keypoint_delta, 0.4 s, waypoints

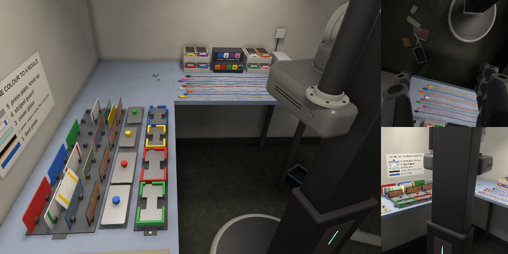R 644 472 1072, -1 100 0, -95 -1 -31, 152, tips 0 -92 176, 30 90 178, 0 90 178, -30 90 178. Base. Camera 712, 2 59 80, 100 -4 0

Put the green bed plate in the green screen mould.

R458484473375551458414391471 B500500500
